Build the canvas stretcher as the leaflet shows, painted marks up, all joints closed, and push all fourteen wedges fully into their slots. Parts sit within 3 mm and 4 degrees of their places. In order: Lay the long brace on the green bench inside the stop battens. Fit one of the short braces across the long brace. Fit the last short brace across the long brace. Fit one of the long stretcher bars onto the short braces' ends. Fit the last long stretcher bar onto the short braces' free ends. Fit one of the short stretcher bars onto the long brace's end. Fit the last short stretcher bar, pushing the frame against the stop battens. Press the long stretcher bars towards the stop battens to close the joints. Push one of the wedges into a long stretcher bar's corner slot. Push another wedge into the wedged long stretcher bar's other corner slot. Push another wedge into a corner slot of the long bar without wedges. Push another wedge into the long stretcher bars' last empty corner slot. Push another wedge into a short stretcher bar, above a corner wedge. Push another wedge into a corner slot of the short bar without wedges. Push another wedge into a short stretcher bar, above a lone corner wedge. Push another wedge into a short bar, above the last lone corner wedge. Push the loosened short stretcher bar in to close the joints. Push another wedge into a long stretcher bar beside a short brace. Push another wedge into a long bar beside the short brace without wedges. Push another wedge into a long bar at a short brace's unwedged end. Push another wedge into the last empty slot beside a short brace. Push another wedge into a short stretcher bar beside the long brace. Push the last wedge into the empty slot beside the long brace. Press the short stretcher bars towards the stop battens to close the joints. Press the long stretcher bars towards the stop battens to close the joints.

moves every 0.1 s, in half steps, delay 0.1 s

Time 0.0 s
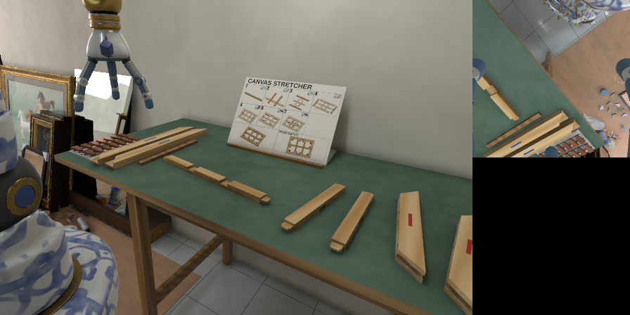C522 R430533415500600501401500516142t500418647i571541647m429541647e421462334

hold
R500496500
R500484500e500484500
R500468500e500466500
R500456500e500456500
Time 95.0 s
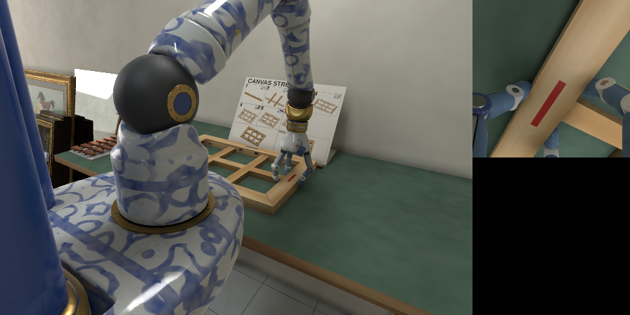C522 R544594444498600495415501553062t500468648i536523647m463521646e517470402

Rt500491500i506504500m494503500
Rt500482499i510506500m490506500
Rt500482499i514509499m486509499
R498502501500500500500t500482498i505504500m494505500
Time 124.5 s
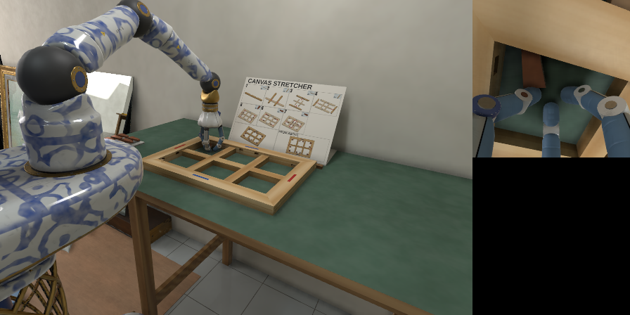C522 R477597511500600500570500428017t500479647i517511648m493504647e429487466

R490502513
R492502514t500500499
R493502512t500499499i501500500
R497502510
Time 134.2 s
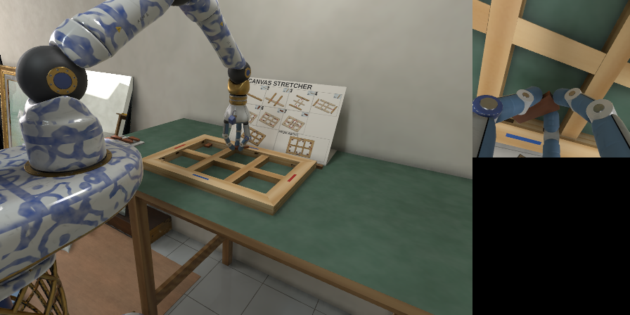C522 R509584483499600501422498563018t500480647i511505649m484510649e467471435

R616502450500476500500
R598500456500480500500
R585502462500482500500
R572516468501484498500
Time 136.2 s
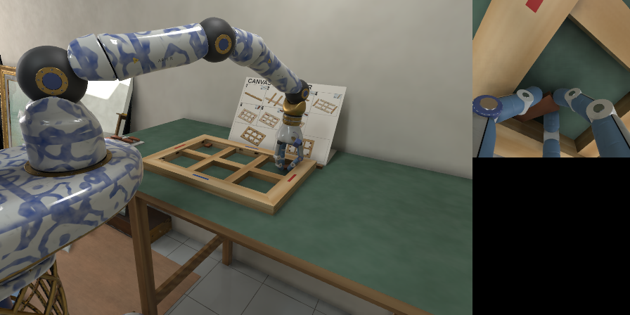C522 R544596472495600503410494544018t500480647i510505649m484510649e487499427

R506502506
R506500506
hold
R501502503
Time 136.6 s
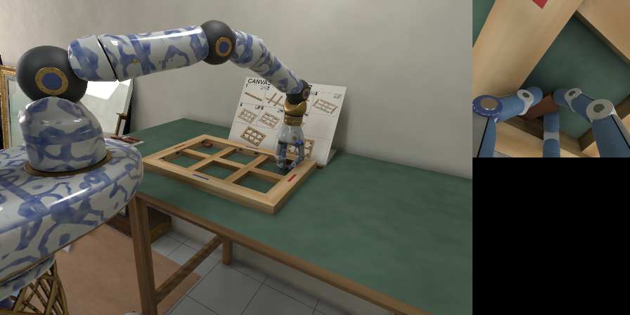C522 R546596472496600503410495544018t500480647i510505649m484510649e487501428

hold
Ri500501500
Rt500498500i497499499m499500500
Ri496499499
Ri496499499m499500500
Rt500498500i497500499
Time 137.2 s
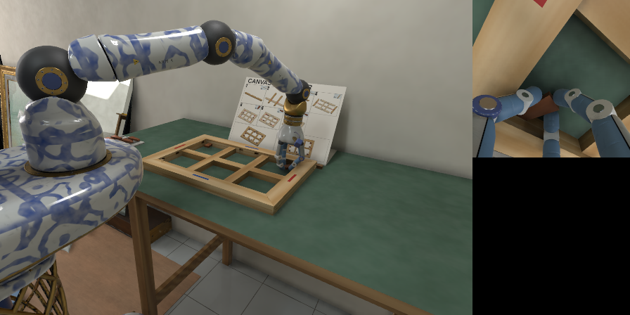C522 R546596472496600503410495544018t500479647i508505648m483510649e487501428

Rm499500500
Ri499500500
Ri501500500
Rm499500500
Rt500499501i502499500
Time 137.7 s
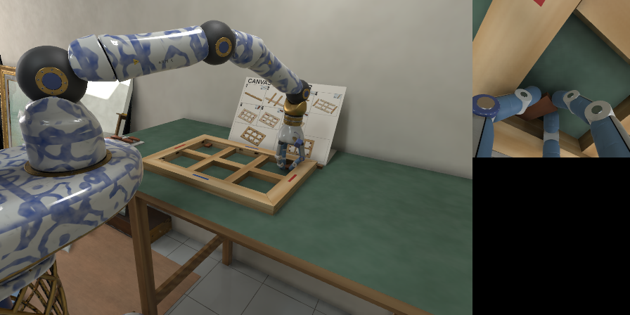C522 R546596472496600503410495543018t500479647i508505648m483510649e487501428

Ri500499500
Rt500500501i499499499
hold
Rt500501500
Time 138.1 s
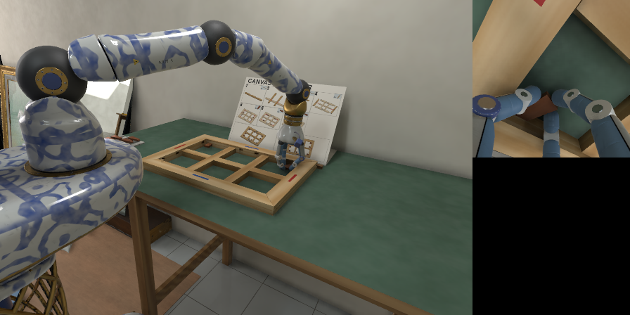C522 R546596472496600503410495543018t500478647i509504648m483510649e487501428

Ri498500499
R499498502t500500499i497500499
R501488503t500500498i496499498
R496478502498498499500t500500499i496499497m499500500
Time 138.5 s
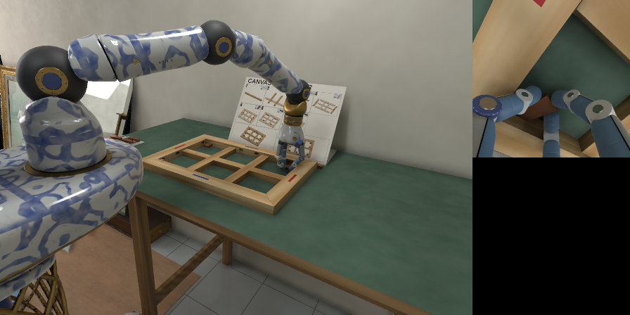C522 R546595472496600503410495543018t500479647i507505647m482510649e487500427

R478482498496494495500i496498497
R456492495492488493500i500499500
R454496499494486494500i502500502
R466496503497486498500i503501502
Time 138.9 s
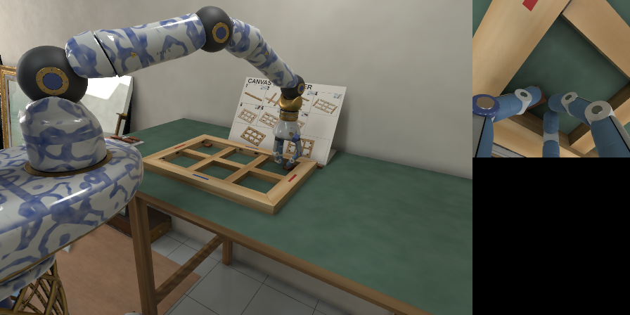C522 R540592471499600500407499538016t500479646i505503645m481510649e483489428

R484498504
hold
R498502503
hold
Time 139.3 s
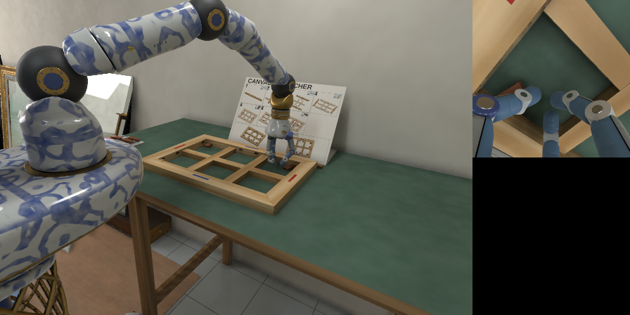C522 R537592472500600499406500534018t500479646i507504647m481510649e482488428

R499502502
R504508500502500501500
R507518500
R506522501
R502522504
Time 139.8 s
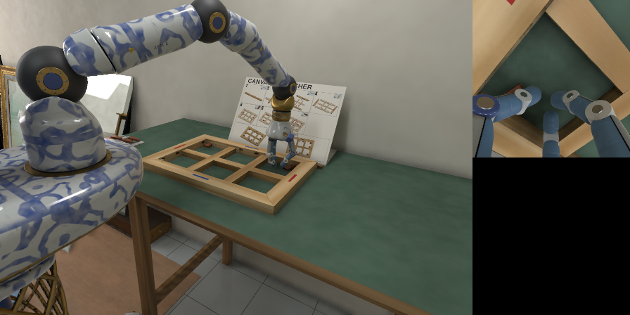C522 R538594471499600500406499533018t500479646i507504647m481510649e484490428

R504514505
R509506505
R511502502
R513500498m499500500
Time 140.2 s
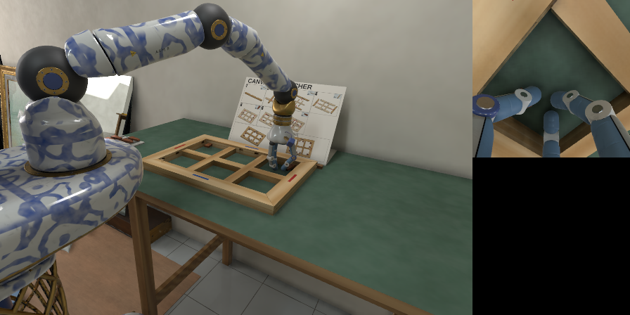C522 R539596472499600500406499534017t500479646i507504647m482511649e484492428

R514500496
R513500498
R509500501
R507500504
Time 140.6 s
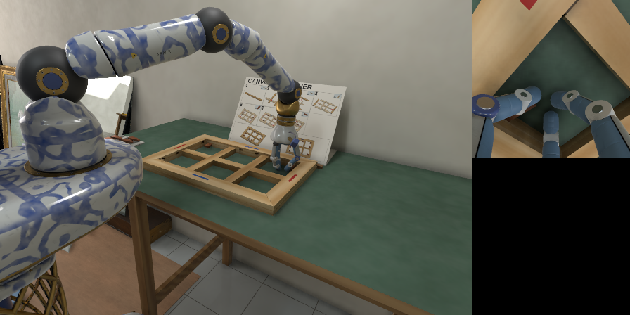C522 R542596471499600500406499534018t500479646i507504647m481511649e485495428

R506500506
R505500508
R504500509
R504500509
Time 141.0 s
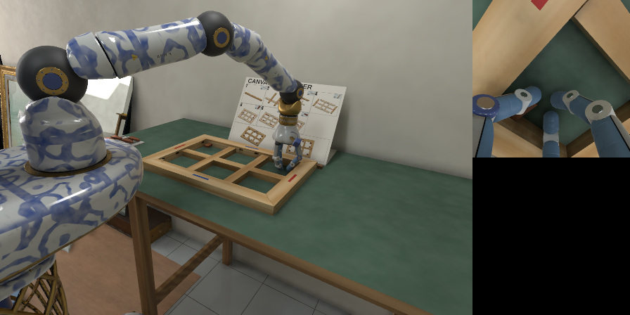C522 R543596472499600500406499534018t500479646i507504647m481511649e486497428

R502500508
hold
R497496501
R492492498t500501501
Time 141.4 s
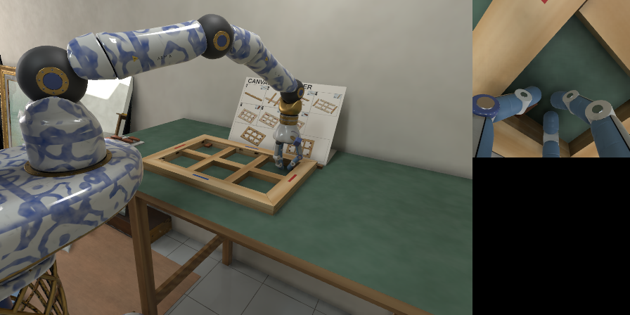C522 R544596472499600500406499534018t500479646i507504647m481511649e486497429

R482482499
R473472503t500500501
R479480504t500500499
R492494502
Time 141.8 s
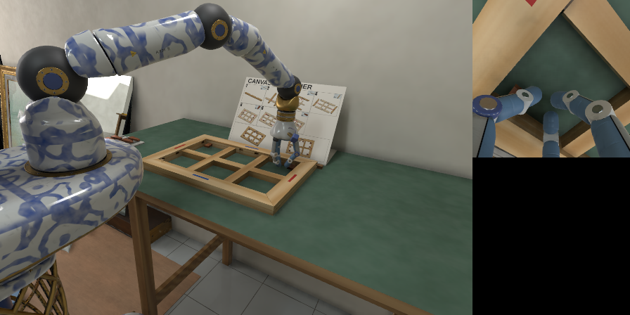C522 R540592472500600500406499534017t500480647i507504647m481511649e484491428

R499500502500500500500
hold
hold
R483474509500504500500
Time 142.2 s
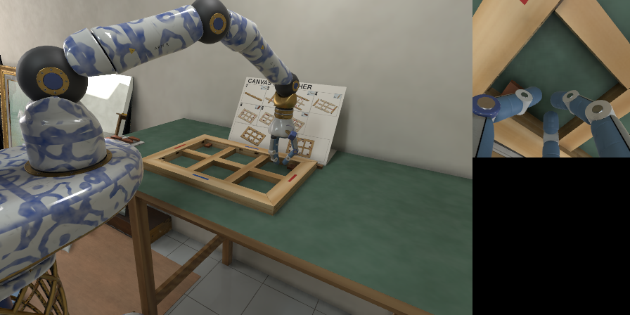C522 R539591472500600501406500533017t500480646i507504647m481511649e483489428

R461452519500508500500e471450510
R425460532498516499500
R395486547498524499500
R380498554500528500500
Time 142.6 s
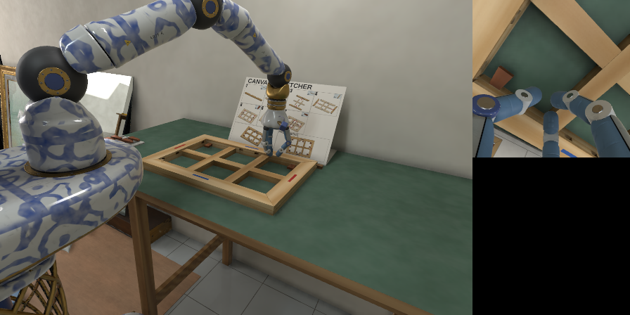C522 R528584477501600501409500542017t500480646i507504647m481511649e474477432

R374500556499530502500
R374502556497530501500
R374502556498530499500
R374500556500530500500
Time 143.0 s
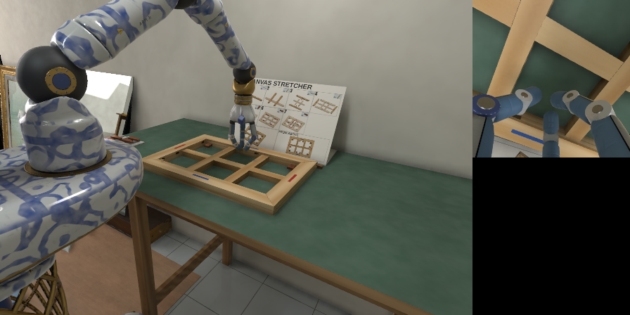C522 R504584487501600500419500559017t500480646i507504647m481511649e463470438

R374500556500530500500
R374502556499528502500
R374502556499528502500
R374500556500530500500
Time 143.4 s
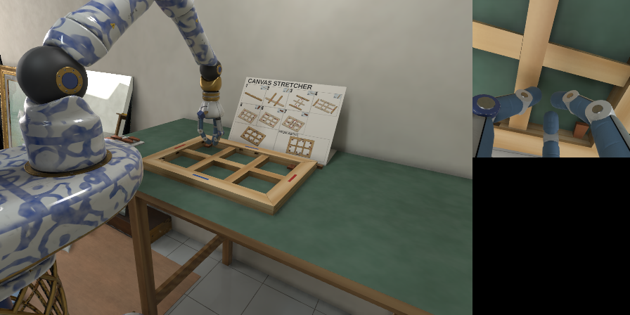C522 R473584499501600500436500577017t500480646i507504647m481511649e444466447

R371500556500530500500e418500533
R371500556500530500500
R374502556500528500500
R374502556500528500500
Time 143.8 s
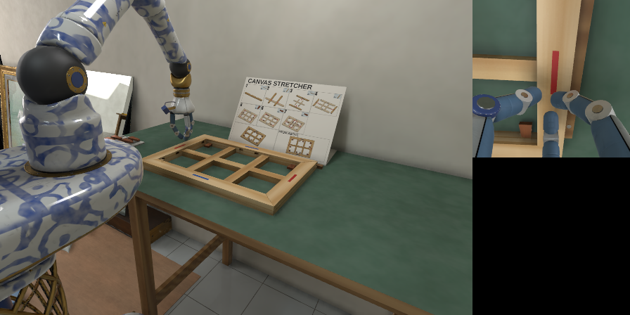C522 R445584511501600500455500589017t500480646i507504647m481511649e426467454

R376502557500530500500
R374502556500530500500
R372502555500530500500
R374502556500528500500
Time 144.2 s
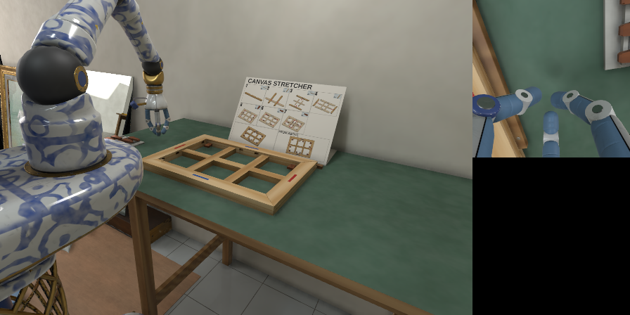C522 R418584522501600499476501597017t500480646i507504647m481511649e410473459

R377502555501528498500
R393502548501524498500
R408502541502520501500
R423508536502518501500
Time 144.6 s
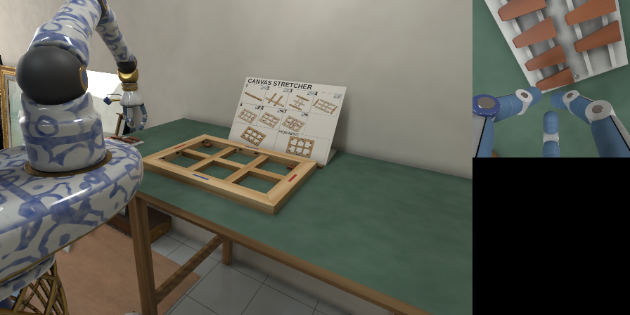C522 R396584531502600499493502600017t500480646i507504647m481511649e399480462

R433512530502516501500
R458510519
hold
hold
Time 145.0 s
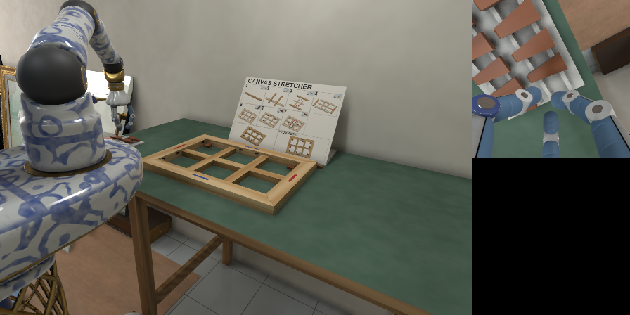C522 R382585537501600499504501600017t500480646i507504647m481511649e393489465

R501500503500500500500
hold
hold
Ri507504499m493504498
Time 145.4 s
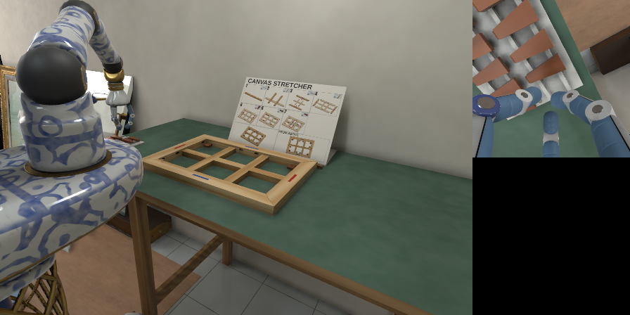C522 R382585537501600499504501600017t500480646i507504647m481511649e393489465

hold
Ri507504499m493505498
Ri510505501m495503500
Ri509505501m497502500
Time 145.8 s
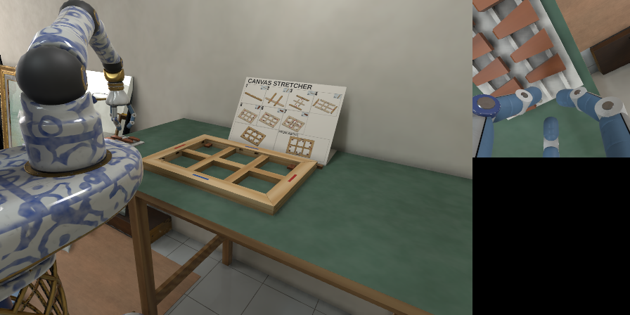C522 R382585537501600499504501600028t500480646i514508645m474515646e393489465

hold
hold
hold
hold
R486514496500502500500
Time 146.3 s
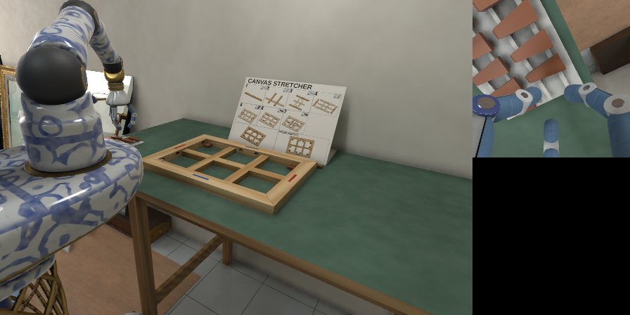C522 R382585537501600499504501600036t500480646i522512646m472516647e393489465

R473524491
R469532489
R475534492
R486530496
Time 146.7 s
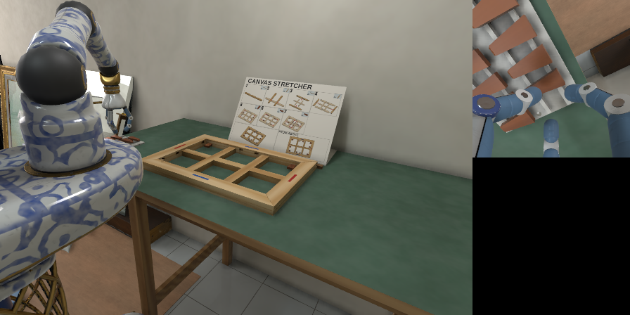C522 R377590534501600499505501600036t500480646i522512646m472516647e390491464

R495524501
R501518503
R501512505
hold
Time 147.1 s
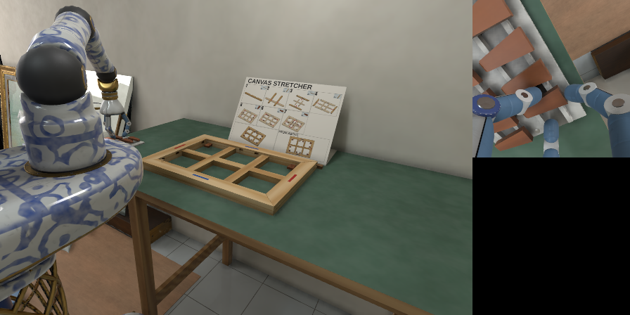C522 R376595534501600499505501600036t500480646i522512646m472516647e389494465

hold
R499502502
hold
Rt500503500i492495500m508495500
Ri493496501m508496501
Ri493496501m508495501
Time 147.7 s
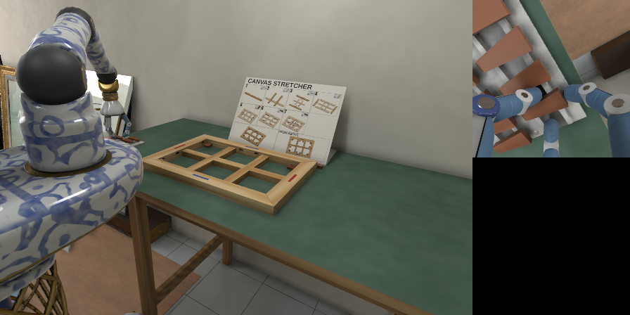C522 R376595534501600499505501600030t500481646i519510647m475514647e389494465

Ri492495500m509495500
Ri493496499
Ri494497499m507496499
Rt500502500i492496497m509495497
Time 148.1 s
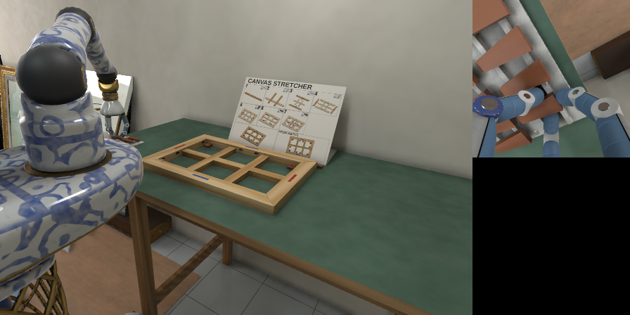C522 R376595534501600499505501600019t500482647i512506648m483510648e389494465

Rt500503500i489495496m512493495
Rt500505500i487494494m514492493
Rt500507499i486495493m515491492
R501504503498500499500t500509497i485495492
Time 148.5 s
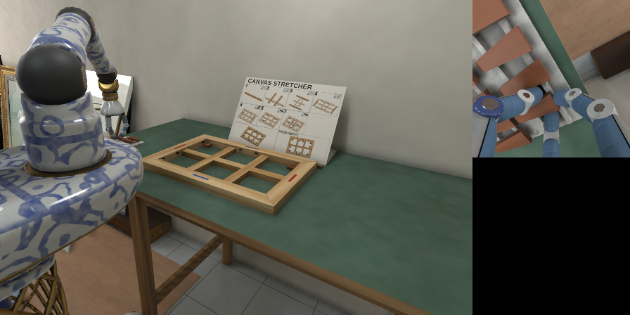C522 R376595534501600499505501600016t500481648i510505648m485509648e389494465

Rt500510495i486496492m515491492
hold
R501498503t500500499i500500499m501499499
R503472499500502500500
